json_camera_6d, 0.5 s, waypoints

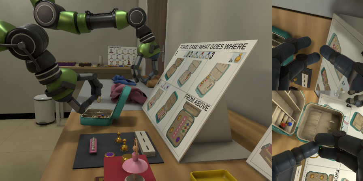R -115 17 624, 67 28 69, 26 -96 14, 0, tips 0 -8 128, 12 5 129, -12 8 131. L 25 -42 805, -21 98 -4, 95 21 24, 5, tips 0 12 145, 12 -18 147, -12 -2 143. Base. Camera 1040, 3 -98 -20
{"right": {"position": [-0.115, 0.017, 0.624], "rotation": [-0.696, -0.083, 0.713, 0.258, -0.956, 0.140], "gripper": 0.000, "thumb": [0.000, -0.008, 0.128], "index": [0.012, 0.005, 0.129], "middle": [-0.012, 0.008, 0.131]}, "left": {"position": [0.025, -0.042, 0.805], "rotation": [-0.243, -0.018, 0.970, 0.947, 0.215, 0.241], "gripper": 0.005, "thumb": [0.000, 0.012, 0.145], "index": [0.012, -0.018, 0.147], "middle": [-0.012, -0.002, 0.143]}, "base": [0.000, 0.000, 0.000]}

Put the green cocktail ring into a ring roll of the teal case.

{"right": {"position": [-0.110, 0.018, 0.631], "rotation": [-0.470, -0.350, 0.810, 0.393, -0.905, -0.163], "gripper": 0.000, "thumb": [0.000, -0.006, 0.128], "index": [0.012, 0.006, 0.130], "middle": [-0.012, 0.003, 0.128]}, "left": {"position": [0.025, -0.041, 0.805], "rotation": [-0.254, -0.020, 0.967, 0.945, 0.207, 0.252], "gripper": 0.005, "thumb": [0.000, 0.012, 0.145], "index": [0.012, -0.018, 0.147], "middle": [-0.012, -0.002, 0.143]}, "base": [0.000, 0.000, 0.000]}
